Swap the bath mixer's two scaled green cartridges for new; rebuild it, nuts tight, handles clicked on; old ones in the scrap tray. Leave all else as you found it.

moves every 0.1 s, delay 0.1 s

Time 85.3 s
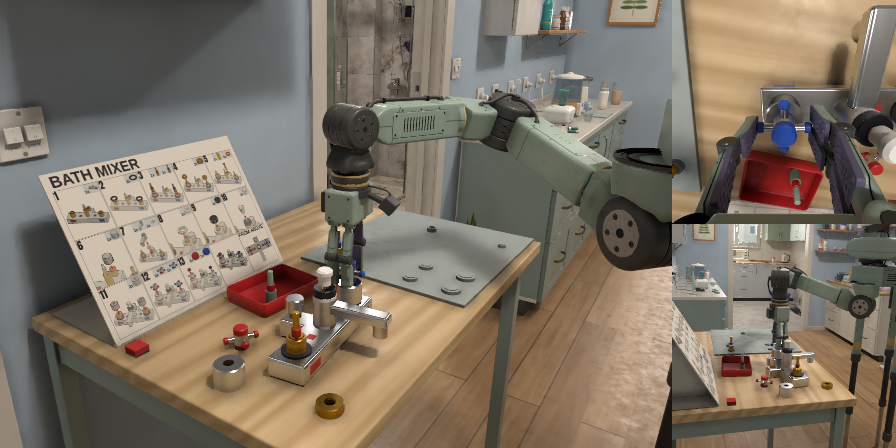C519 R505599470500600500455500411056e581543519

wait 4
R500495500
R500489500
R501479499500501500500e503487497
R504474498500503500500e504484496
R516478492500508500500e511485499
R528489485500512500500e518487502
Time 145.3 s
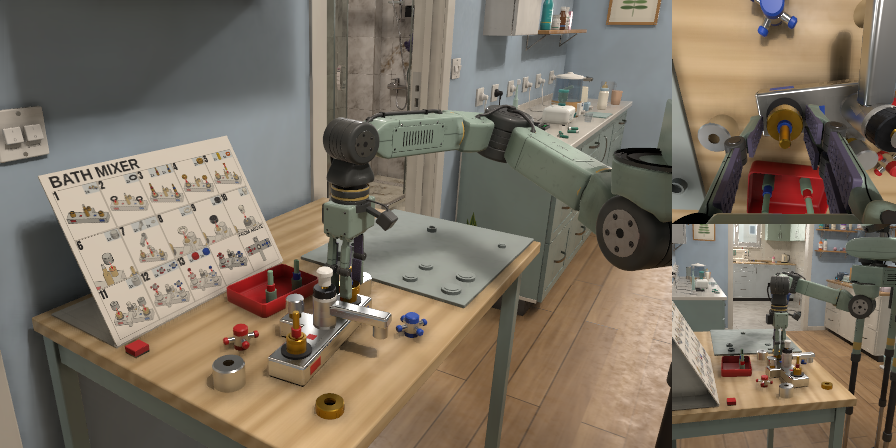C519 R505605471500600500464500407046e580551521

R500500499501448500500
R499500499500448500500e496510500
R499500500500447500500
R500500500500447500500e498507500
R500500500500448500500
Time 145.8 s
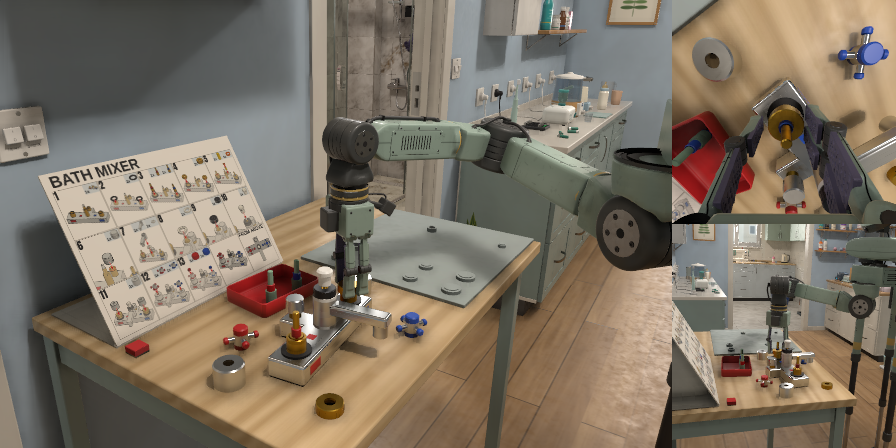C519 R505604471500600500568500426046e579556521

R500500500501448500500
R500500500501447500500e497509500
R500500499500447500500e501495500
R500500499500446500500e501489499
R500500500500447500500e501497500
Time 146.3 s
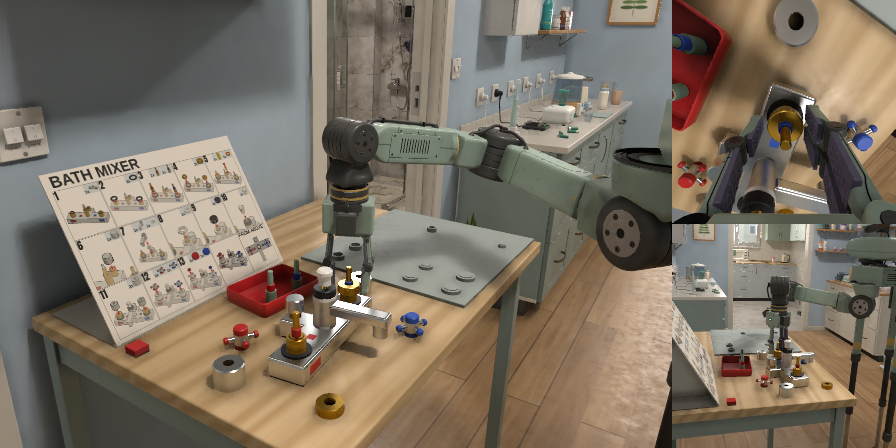C519 R505604471500600500600500508046e578557521

R500500500500447500500
R500500500500448500500e498508500
R500500499500451500500e499497499
R500500500500462500500e503489500
R500500500500476500482
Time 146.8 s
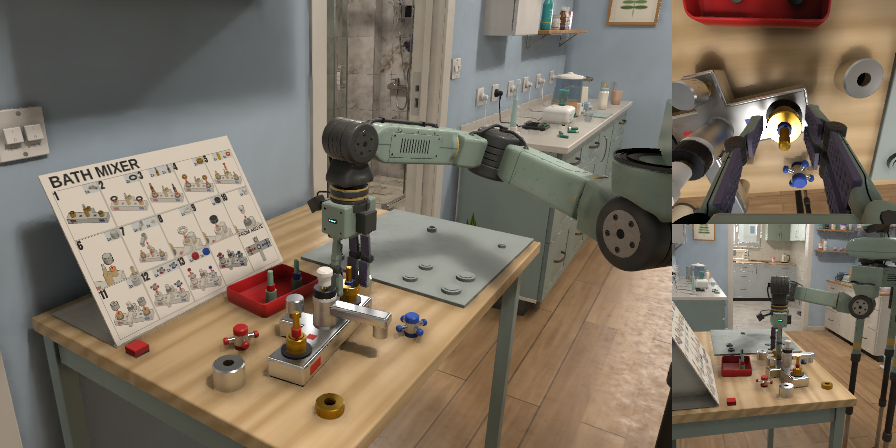C519 R504604470500600500551500586046e578557521

R500500500500490500500
R500500500500501500500e501496500
R500500500500517500500e502493500
R500499500500531500500
R500499500500542500500e503492500
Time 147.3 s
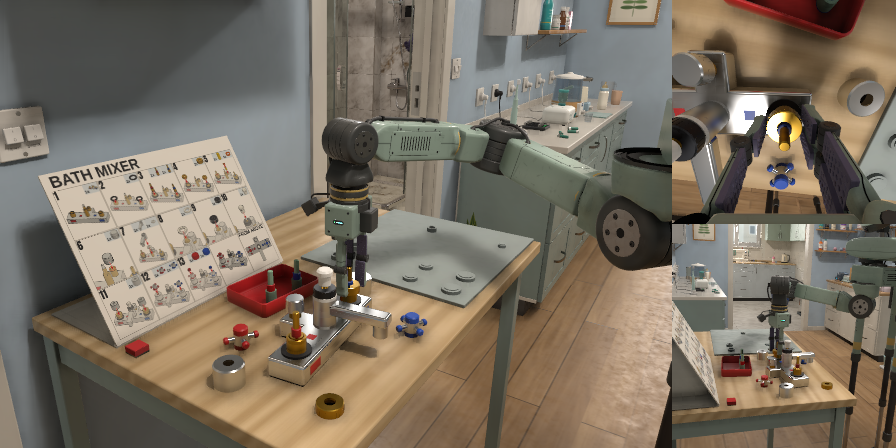C519 R505604471500600500559500580038e579555521

R500499500500550500500
R500499500500554500500e502490499
R500500500500554500500e503488499
R499500500500554500500e503485498
R499500500500555500500
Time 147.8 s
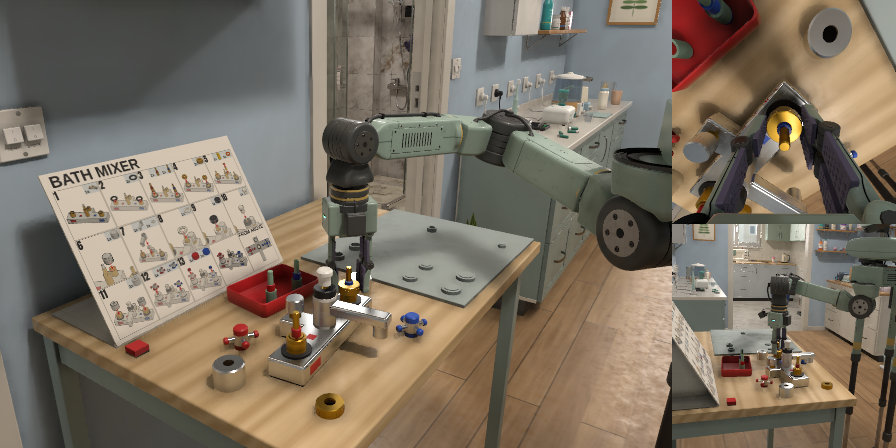C519 R505604471500600500600500494037e580549520

R499500500500556500500e503487498
R499500500500555500500
R499500500500554500500e502486497
R499500501500554501500
R499500501500555501500e504484496
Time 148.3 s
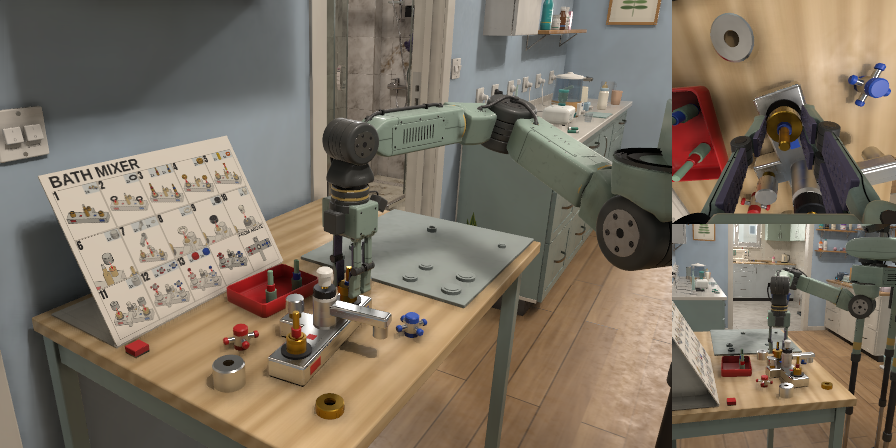C519 R505605471500600500554500416037e581542519

R499500501500555500500e500496498
R499500501500554500500
R499500501500554500500e500498499
R499500501501555501500e499504501
R499500501501555501500
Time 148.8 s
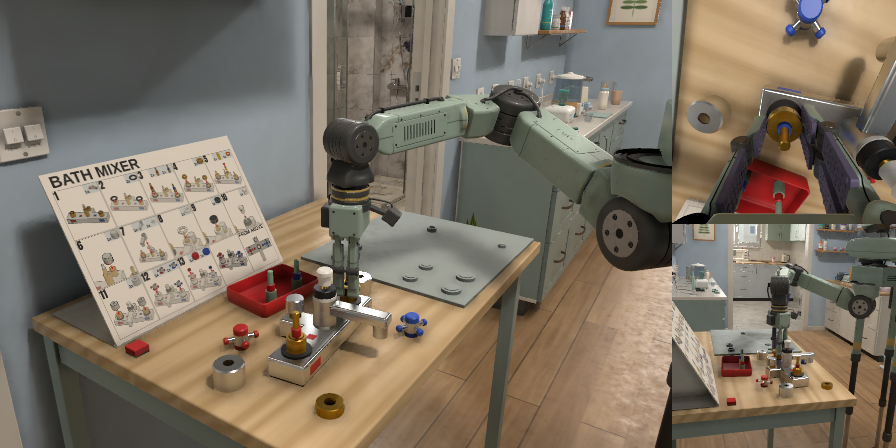C519 R505605470500600500454500411037e582541518

R499500502500555500500e500500500
R499500502500556500500e500502501
R499500502500554500500
R499500501501555500500e500497499
R499500501501555500500e500500500
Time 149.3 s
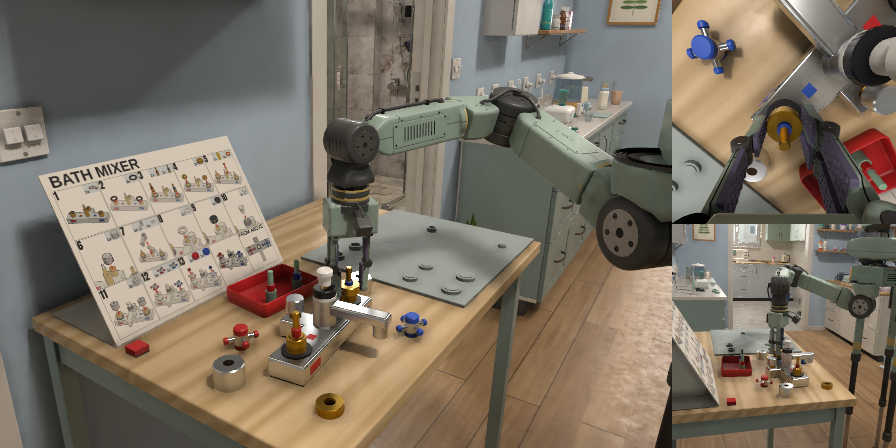C519 R505605470500600499400500494037e582540518

R500500502501552500500
R500500502500531500500
R500500502500510500500
hold
hold
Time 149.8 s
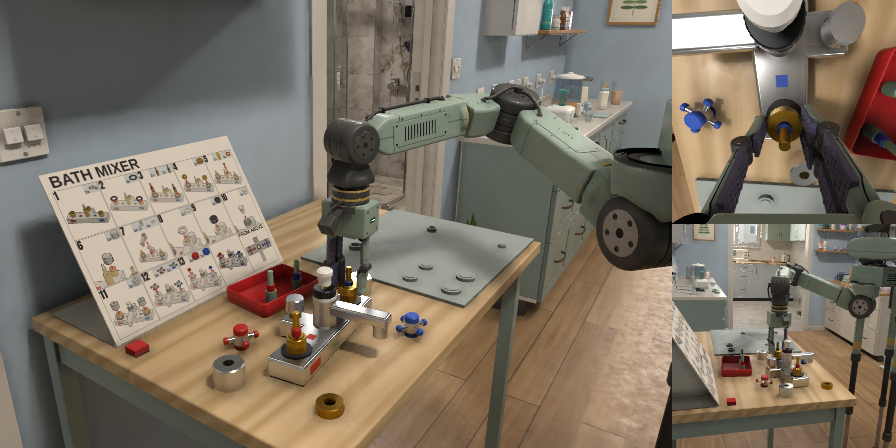C519 R505605470500600499414500551037e582539518

R500500502501499500514
R500500502501495500509
R500500501500483500500
R500500500500469499500
R500500500501457500500e497510502
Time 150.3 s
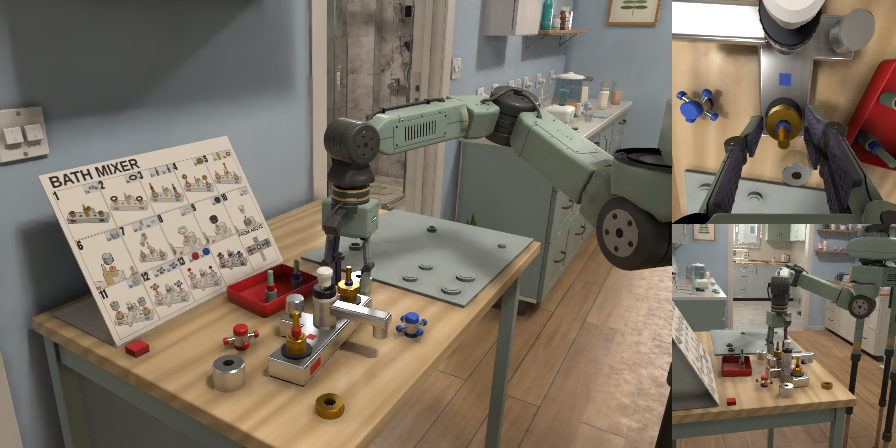C519 R505605471500600500402500520046e581542519

R500500500500451500500
R501500500500448500500e498513503
R500500501500448500500
R499500501500447500500e497512502
R499500500500448500500
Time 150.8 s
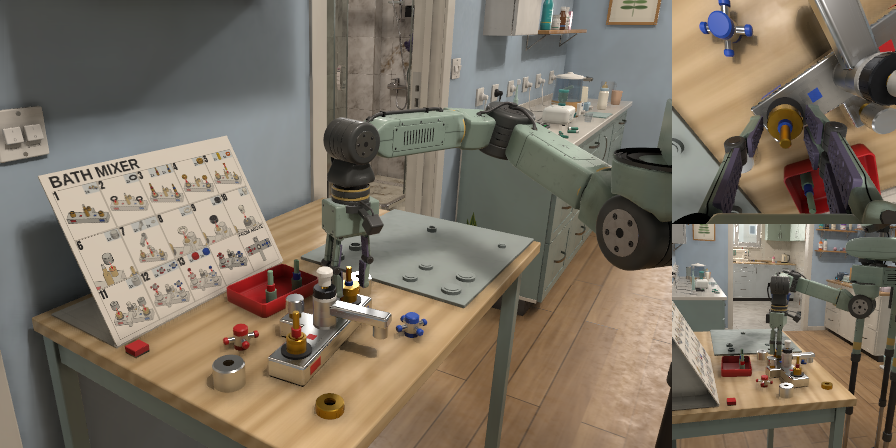C519 R505605471500600500423500436046e581549521

R500500500501447500500e497511501
R500500500501447500500
R500500500500448500500e498509501
R500501500500447500500
R499500500500448500500e497508500
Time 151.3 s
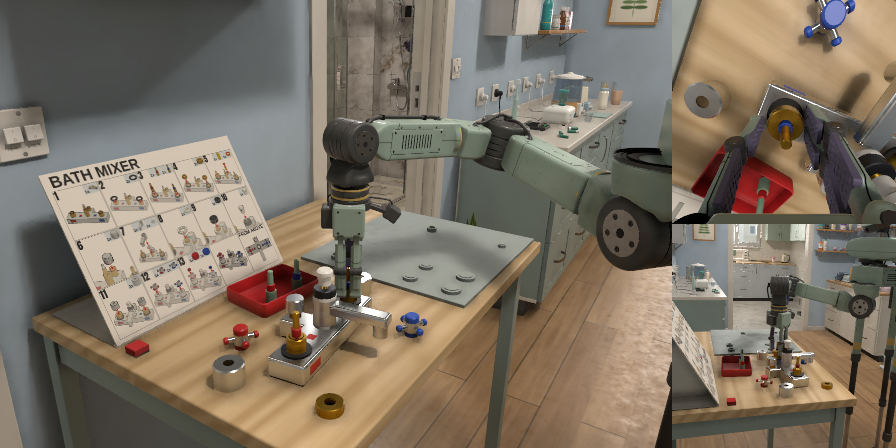C519 R505605471500600500524500403046e579555521

R499500500500448500500
R500500500501448500500
R500500500501447500500e499508501
R500500499500448500500
R500500499500446500500e502493500
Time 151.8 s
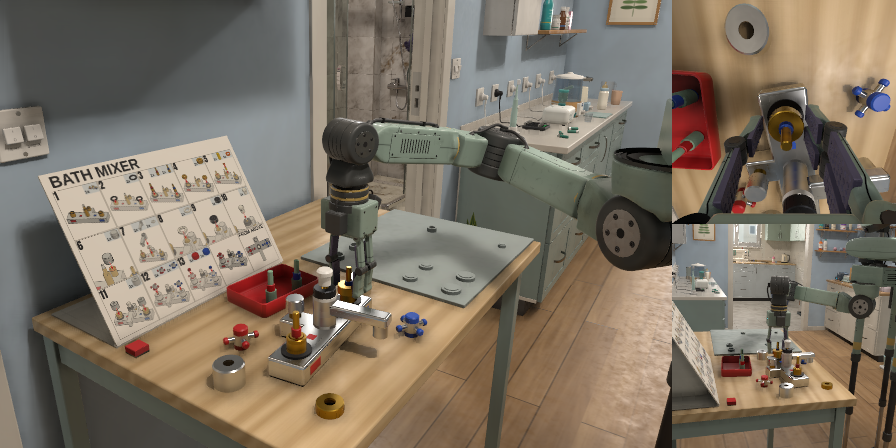C519 R505605471500600500595500468046e578560521

R500501500500447500500e502487499
R500500500500448500500
R500500500500447500500e498507500
R500500500500448500500
R500499499500448500500e499497499
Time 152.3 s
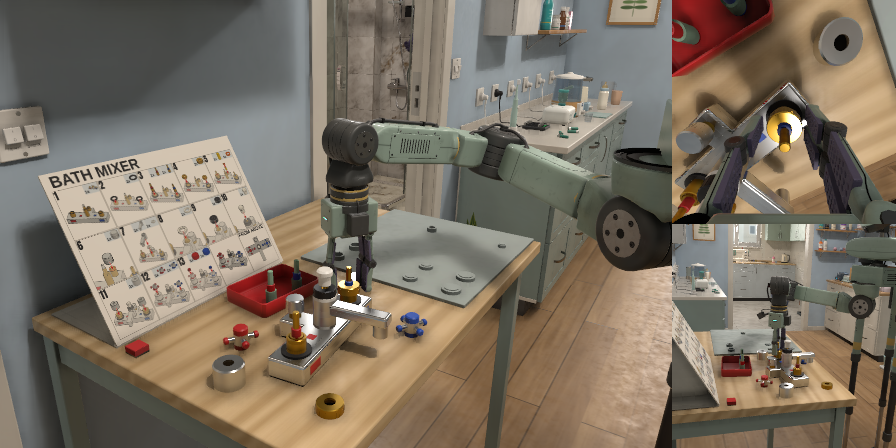C519 R505605471500600500584500555046e578560521

R500500499500449500500e503488500
R500500500500462500500
R500500500500477500482
R500500500
R500500500500502500500
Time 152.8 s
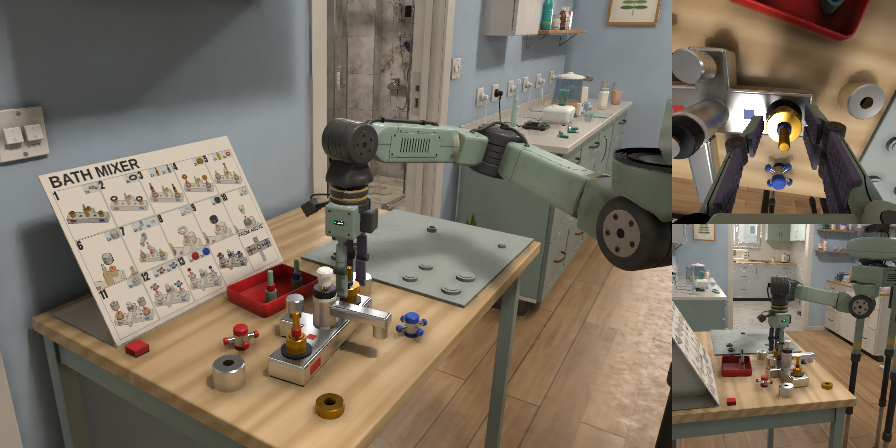C519 R505605471500600500538500592038e578558521

R500500500500517500500e502494500
R500500500500530500500
R500500500500543500500
R500500500500550500500e503490500
R500500500500553500500
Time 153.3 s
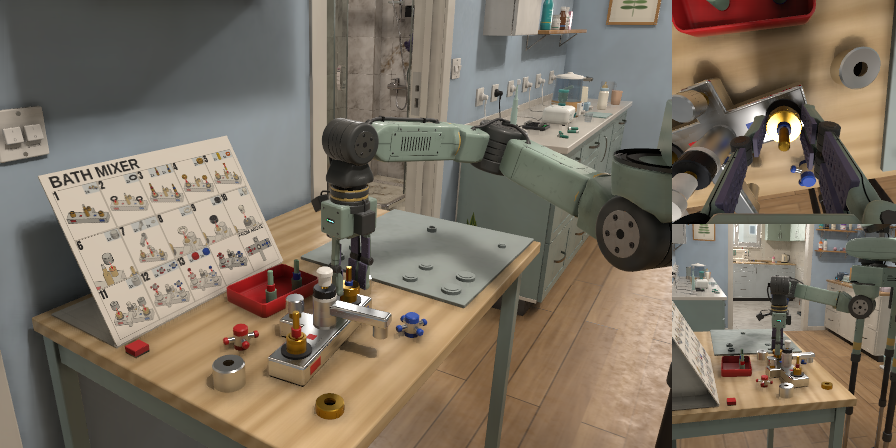C519 R505605471500600500590500544038e579554521

R499500500500554500500e502489499
R499500500500554500500
R499500500500556500500e502487498
R499500500500554500500
R499500501500555500500e502486497
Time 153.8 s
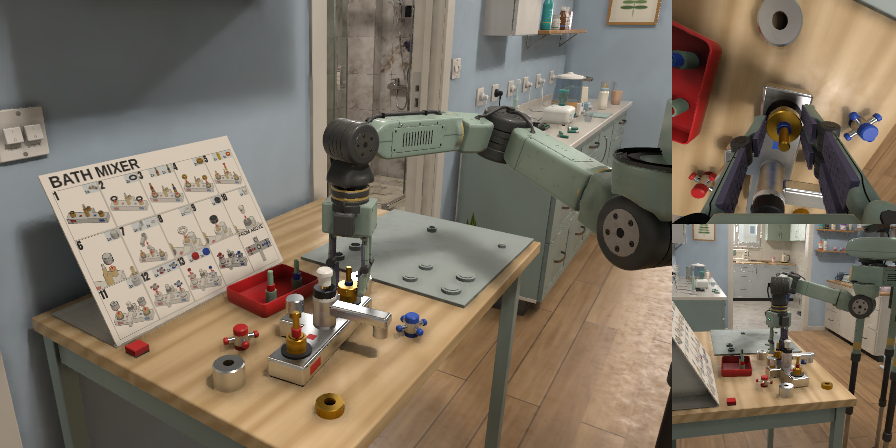C519 R505605471500600500589500453038e580549520

R499500501500555500500
R498500501500555500500e503485497
R498500501500554500500
R498500501500555501500e503484496
R498500501500555501500e502492498
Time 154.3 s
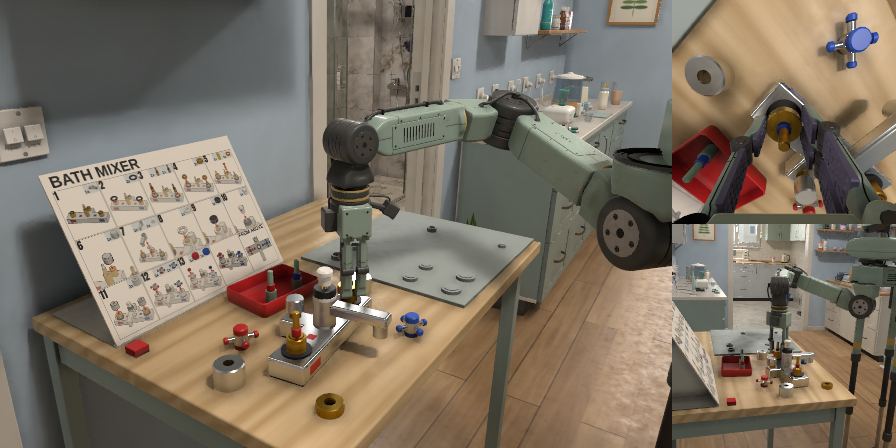C519 R505605470500600500505500400038e582540518

R499500502500555501500e500501500
R499500502501555500500
R499500502501554500500e500502501
R499500502501556500500
R499500502500555500500e501497499
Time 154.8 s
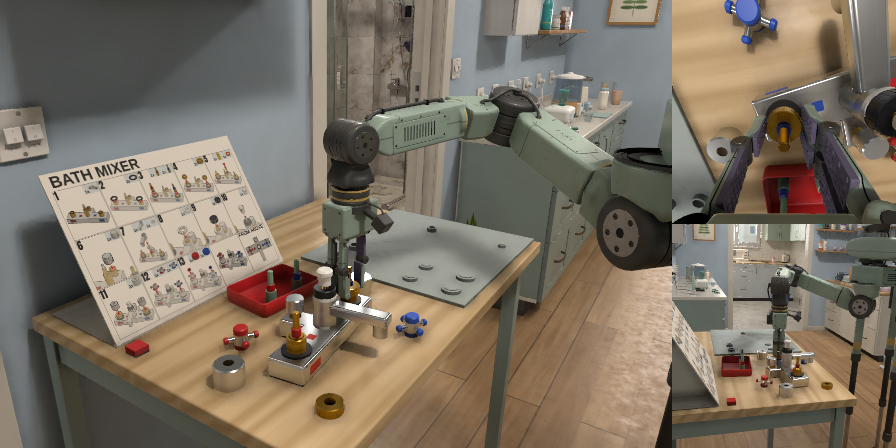C519 R505605470500600500411500455038e582540518

R499500502501554500500e500503501
R500500502501554500500
R500500502501555500500
R500501502500550500500e502486496
R500500502500533500500
